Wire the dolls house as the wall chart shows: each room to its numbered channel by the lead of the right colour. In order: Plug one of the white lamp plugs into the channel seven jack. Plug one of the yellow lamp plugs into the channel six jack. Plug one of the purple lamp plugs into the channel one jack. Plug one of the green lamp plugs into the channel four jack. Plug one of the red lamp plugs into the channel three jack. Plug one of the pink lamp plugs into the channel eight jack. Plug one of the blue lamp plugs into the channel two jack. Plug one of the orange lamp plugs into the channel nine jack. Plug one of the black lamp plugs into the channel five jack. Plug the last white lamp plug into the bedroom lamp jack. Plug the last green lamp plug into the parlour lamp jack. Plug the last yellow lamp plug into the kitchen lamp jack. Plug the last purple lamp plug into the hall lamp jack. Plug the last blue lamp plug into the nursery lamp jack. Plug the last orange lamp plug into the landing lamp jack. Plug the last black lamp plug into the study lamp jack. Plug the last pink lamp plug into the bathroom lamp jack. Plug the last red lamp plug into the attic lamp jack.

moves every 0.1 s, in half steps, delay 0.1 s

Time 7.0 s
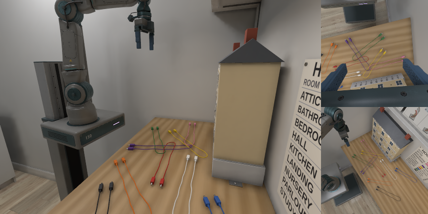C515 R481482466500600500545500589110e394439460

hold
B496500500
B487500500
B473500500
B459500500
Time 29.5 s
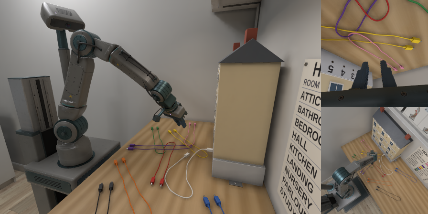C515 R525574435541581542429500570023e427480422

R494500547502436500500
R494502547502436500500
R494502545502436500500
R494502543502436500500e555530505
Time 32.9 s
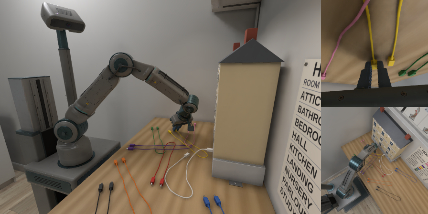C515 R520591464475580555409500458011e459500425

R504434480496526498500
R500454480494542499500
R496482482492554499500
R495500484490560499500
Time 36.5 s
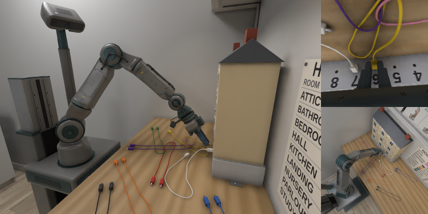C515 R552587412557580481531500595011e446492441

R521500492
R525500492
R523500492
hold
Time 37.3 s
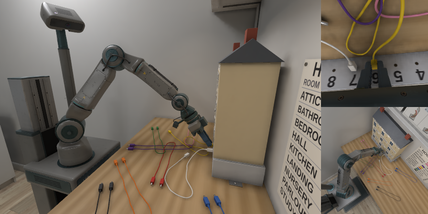C515 R554587411557580482531500595011e449493440

hold
hold
R496500500500500502512
hold
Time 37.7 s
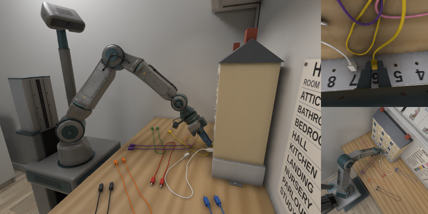C515 R554587411558580481531500595011e448493440

hold
hold
R492490501
R476472506
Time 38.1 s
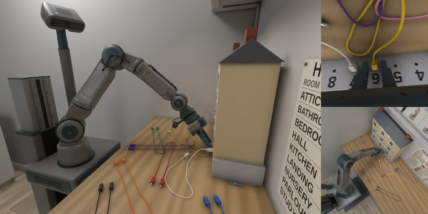C515 R553587412557580481531500595023e448493440

R449456516
R418448529
R399450535500494500500
R391456536500482500500
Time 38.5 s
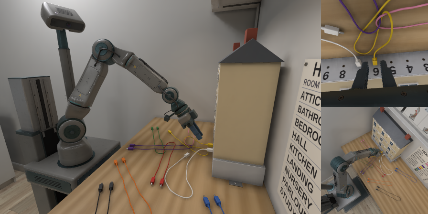C515 R541579416557580482531500595023e437487442

R410472528500472502500
R441488519502464502500
R467498511502460504500
R474498506502456504500
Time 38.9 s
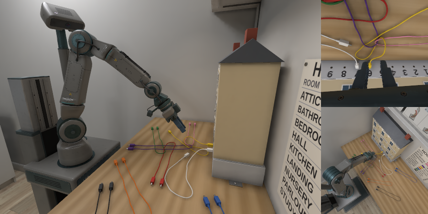C515 R525574421559580495510499599023e419478433

R473498510502450504500
R471500511502448502500
R469498513502442502500
R463498513502436502500e499502490
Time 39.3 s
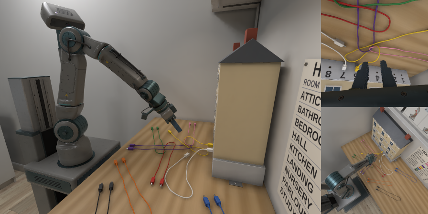C515 R519574423556581515476498597023e415477424

R461498511502434502500
R461500511500434504500
R459500508500434504500
R457502508500434504500
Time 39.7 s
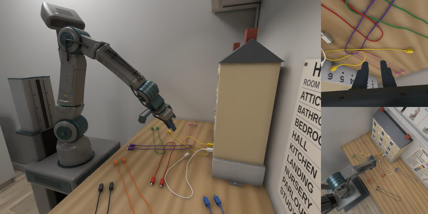C515 R511573425541582539436497576023e415477421

R457500508500436504500
R456500506498436504500
R456500504498436504500
R456502504498434504500
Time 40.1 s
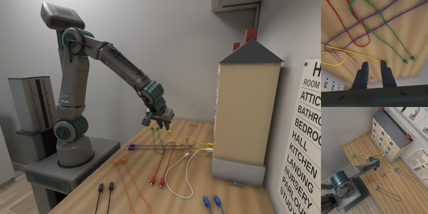C515 R502574427518584552408495540023e420478419

R456500504498434504500
R456500502498436502500
R456500500498436502500
R456500498498436502500
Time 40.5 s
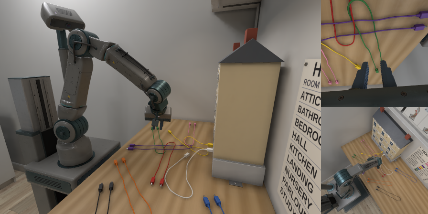C515 R493574427492584553400493495023e425480418

R458500498496436502500
R456500498496436502500
R458500498496436502500
R459500495496436500500
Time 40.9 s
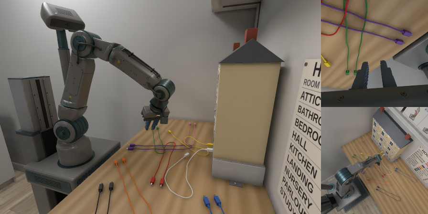C515 R484574427468585541413491452023e428481419

R459500495496434500500
R459500495496434500500
R461500493496436500500
R463502493498438498500
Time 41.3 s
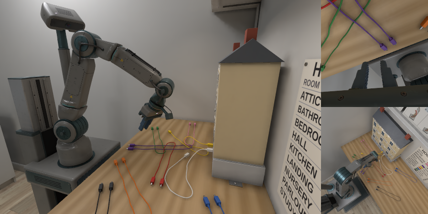C515 R476574426453586520444489418023e427481421

R467512493498444498500
R473528494498452498500
R484540497498468500500
R490544499498484500500
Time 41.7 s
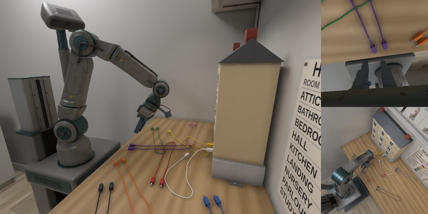C515 R470578424450587501478488403023e425480423

R498530500
R500512500
R500500500
hold
